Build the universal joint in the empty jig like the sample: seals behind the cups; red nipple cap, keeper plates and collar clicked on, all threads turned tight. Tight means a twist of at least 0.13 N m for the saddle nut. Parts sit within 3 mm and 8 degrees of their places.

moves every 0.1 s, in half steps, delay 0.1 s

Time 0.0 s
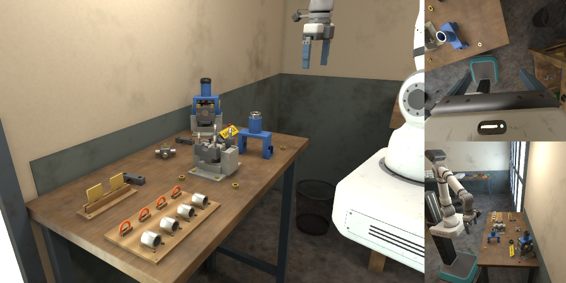C521 R581531497500600500572500570110e604436415

hold
R500486500
R500462500
R501450497
R501452497
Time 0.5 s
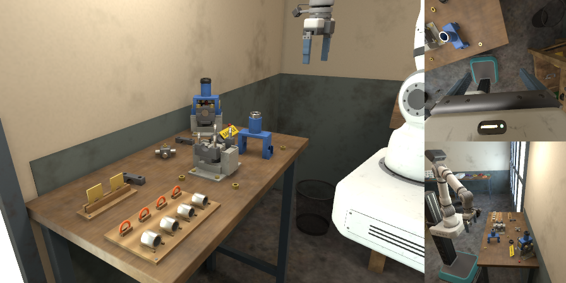C521 R581526497500600500572500570110e604435413

R500468500
hold
hold
R500500500
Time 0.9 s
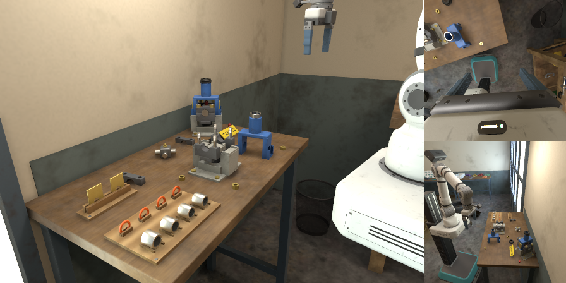C521 R581521497500600500572500570110e605435411

B500500498
B500500491
B500500481
B500500469
R503500501 B500500457
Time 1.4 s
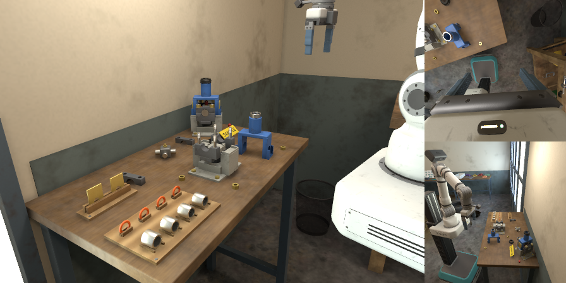C521 R584521498500600500573500568110e605435411

B500499446
B500499435
B500499425
R502500499 B500498415
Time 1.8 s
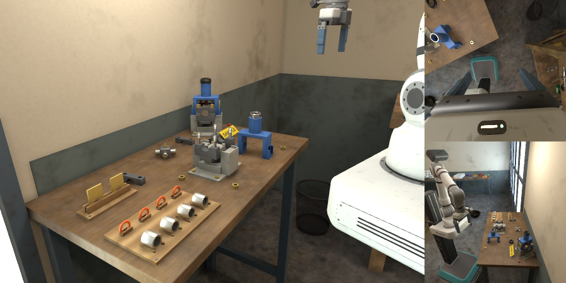C521 R597521501500600500580500560110e608435412

R503500501 B500498405
B501497398
R501500502500502500500 B501497392
B500496388
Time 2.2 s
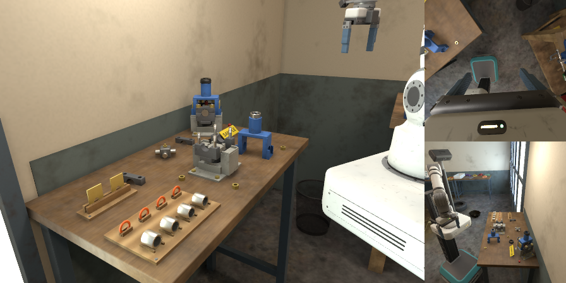C521 R620521503500600500590500543110e614435414

B500495383
B500493382
B500492383
B500492382
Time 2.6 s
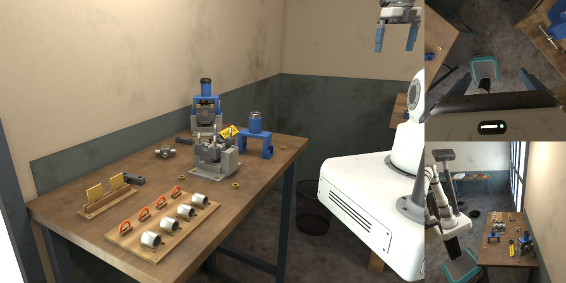C521 R652521498500600500599500516110e622435414

R500498496 B502489383
B502489390
B499491398
B499489403
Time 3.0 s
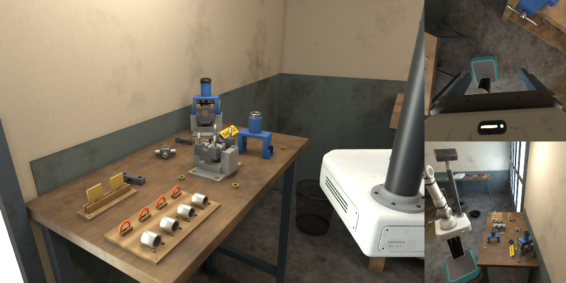C521 R678521488499600500600501494110e629435413

B502484417
R509508508 B499487428
B498487433
R491494496 B499484446
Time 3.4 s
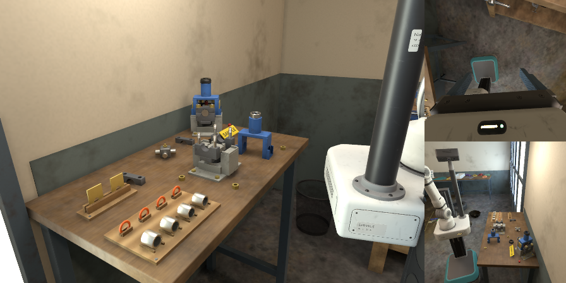C521 R697521475500600500596500473110e634435411

B497483455
R502502503 B496484461
B496483469
R501500502500498500500 B496482482
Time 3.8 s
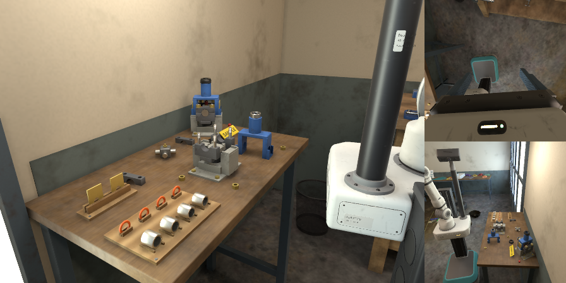C521 R705520467500600500593500464110e638435410

B497482492
R496498500 B498482503
B500482518
B502482534
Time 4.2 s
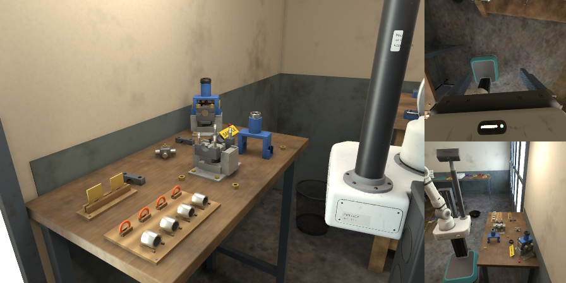C521 R708520467500600500593500463110e638435411

R499500503 B504482553
B506483569
R497500502 B508484584
B509485599
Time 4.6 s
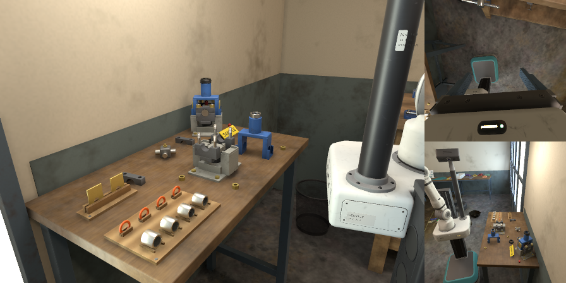C521 R703520476500600500595500470110e638435414

B510486612
R498500501 B511487620
R498500501500498500500 B513489629
B513490636
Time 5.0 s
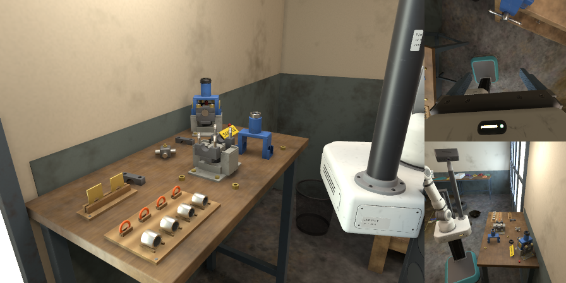C521 R686520495500600500599500487110e634435422

B513491638
B514495635
B516498635
B513496634
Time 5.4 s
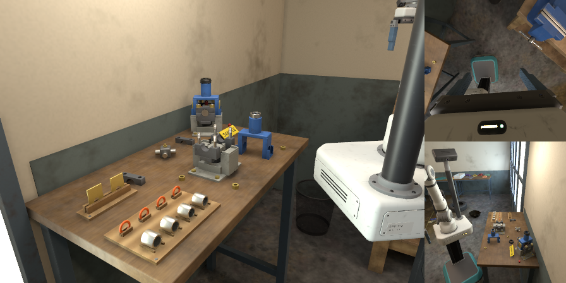C521 R654521518500600500599500517110e625435433

B512498624
B514505604
B513505595
R502500499 B512503589
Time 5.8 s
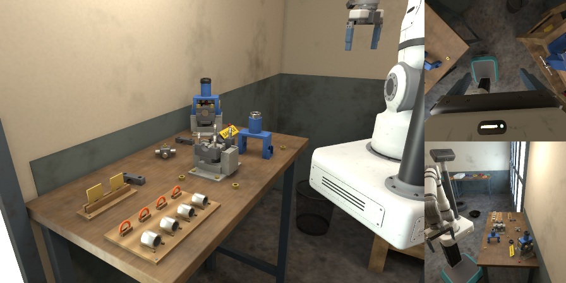C521 R627521527500600500592500538110e618435437

B513507575
R494502501 B511509561
B507506549
R515498498501502502500 B505508536
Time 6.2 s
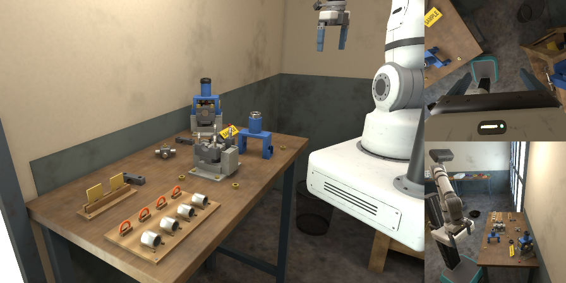C521 R604521531500600500584500554110e611435441

B504510520
hold
R506500499
hold
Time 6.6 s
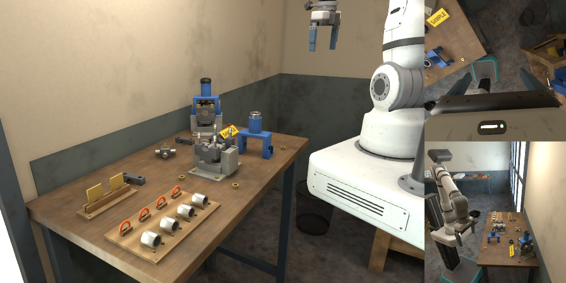C521 R599521532500600500582500558110e608435442

R499498498
hold
hold
hold
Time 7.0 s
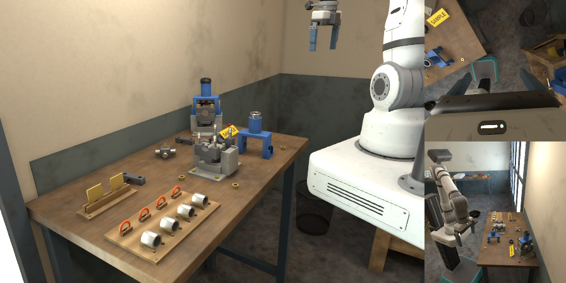C521 R599521532499600500582500558110e608435443

hold
hold
B500500500
R500506500e500506500
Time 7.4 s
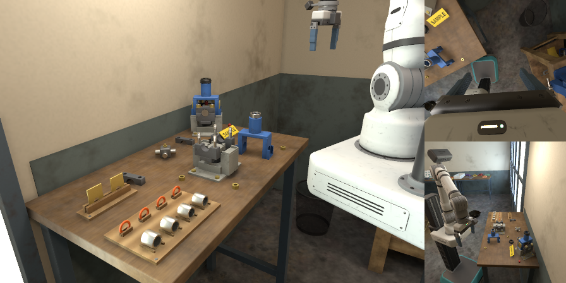C521 R599520532499600500582500558110e608435443

R498520501e500520500
R502536499e500534500
R501546497e501542502
R498552501e499544503
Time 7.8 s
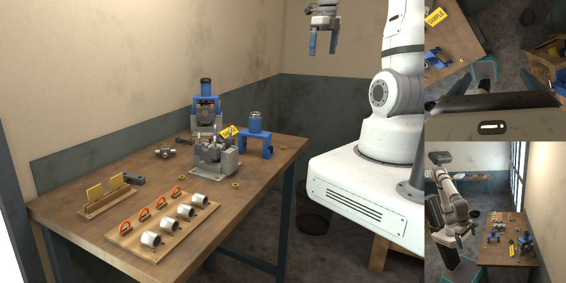C521 R599526532499600500582500558110e608439443

R498548501e501542502
R502540499e500540500
R502532499e501540497
R500518500e500534496
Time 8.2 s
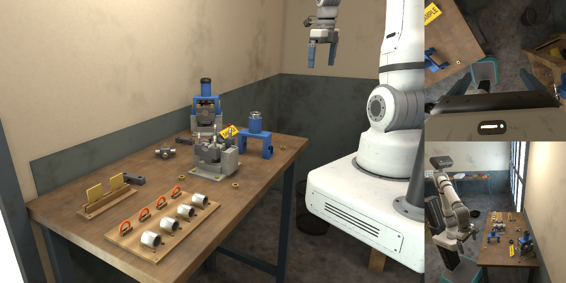C521 R599536531499600500582500558110e608448443

hold
hold
hold
hold
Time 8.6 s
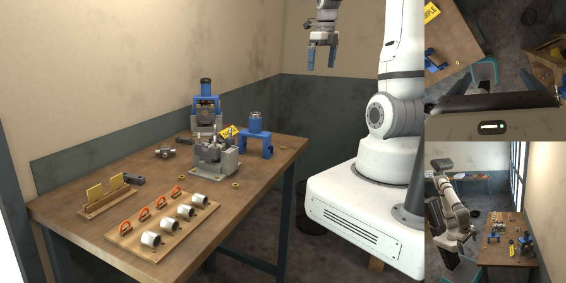C521 R599538532499600500582500558110e608452443

R497500499500500500482
R485486495500502500500
R467478487500504500500
R435496475500506500500
R408522468500510500500
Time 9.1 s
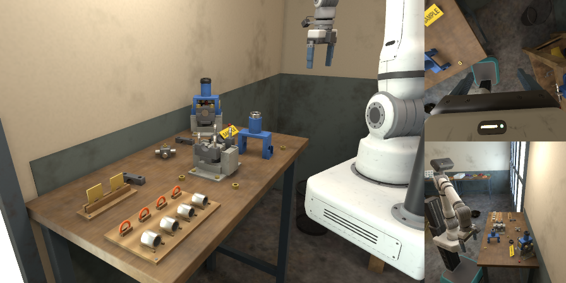C521 R594535530500600500583500556092e607452440

R394534464500512500500
R393536462500512500500
R393538462501512502500
R393538462501512502500
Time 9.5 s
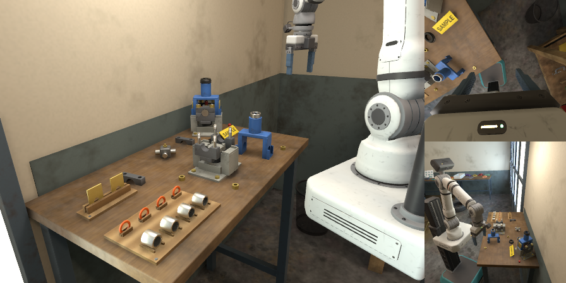C521 R574541523500600500587500549092e604452440

R392538460498512501500
R392536460498512501500
R391536463499512503500
R391538463501512502500
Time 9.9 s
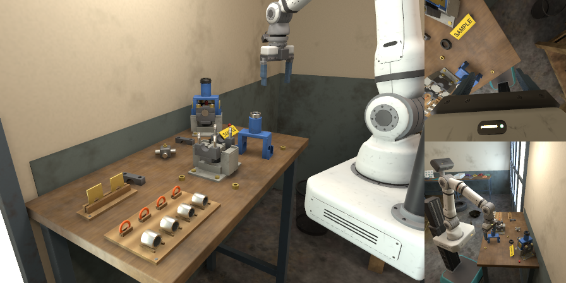C521 R551549514500600500591500541092e597453443

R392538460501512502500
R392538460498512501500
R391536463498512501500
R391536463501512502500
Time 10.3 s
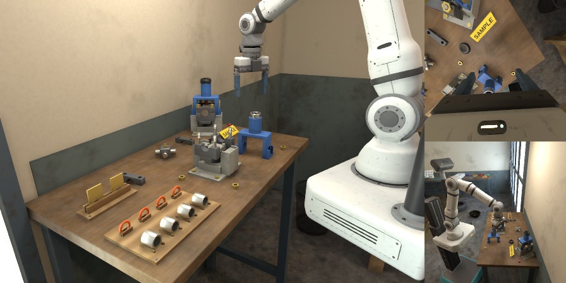C521 R525558505501600500595499532092e583457448

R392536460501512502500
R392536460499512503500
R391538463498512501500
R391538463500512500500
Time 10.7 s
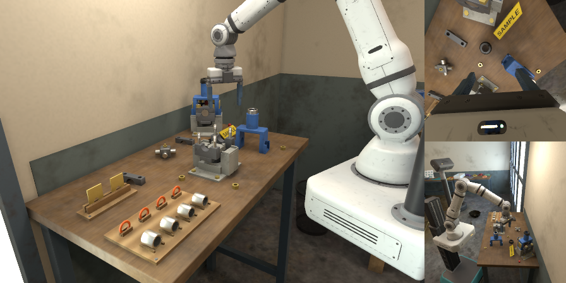C521 R502566496500600500597500523092e567464451

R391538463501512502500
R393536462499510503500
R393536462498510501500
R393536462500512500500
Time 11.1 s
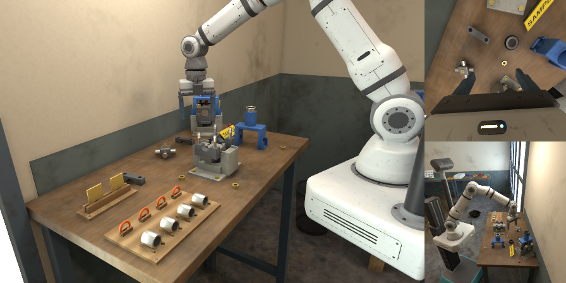C521 R478574488501600500599500515092e551475451

R395538461501512502500
R404538465501512502500
R437542479
R472542491
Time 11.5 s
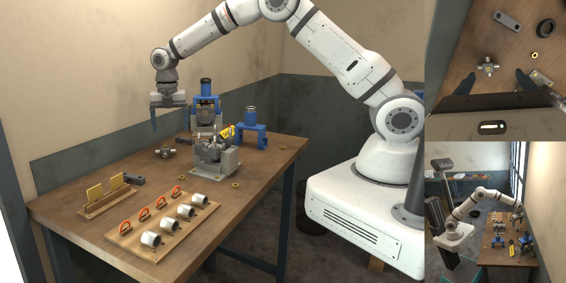C521 R459581481501600500600499507092e539486450

R495524499499500503500
R500506500
hold
hold
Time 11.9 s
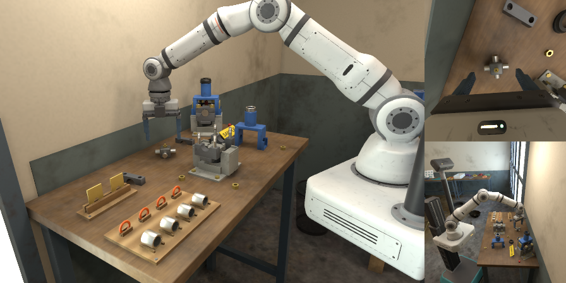C521 R455587480500600500600500506092e535490451

hold
hold
R500500500
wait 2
R502520499500498500500
R503540498500496500500
R503550498
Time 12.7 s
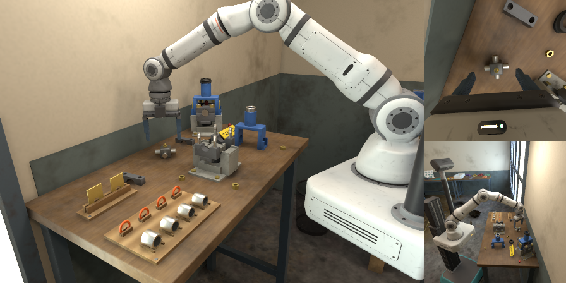C521 R455588480500600500600500506092e535490451

R502546499
R500536500
R500526500
R500514500
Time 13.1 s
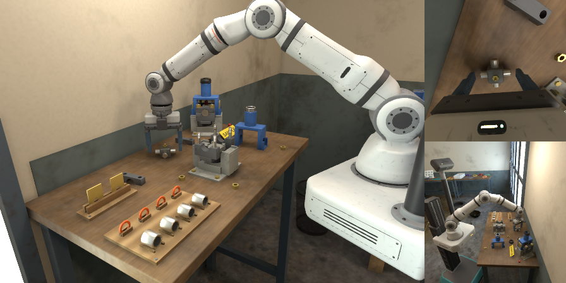C521 R456599480500600500600500508092e532495452

hold
hold
R502498499500500500460
R502498499500500500460
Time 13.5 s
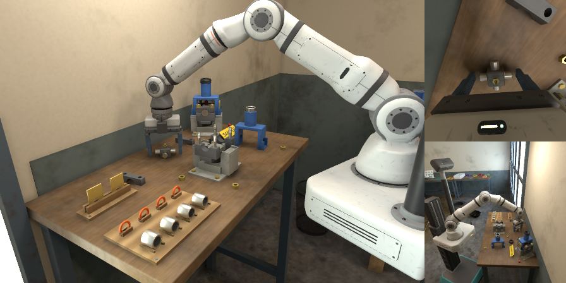C521 R456600480500600500600500508092e532495452

R500500500500500500460
R500500500500500500460
R500500500500500500460
R500498500500500500460
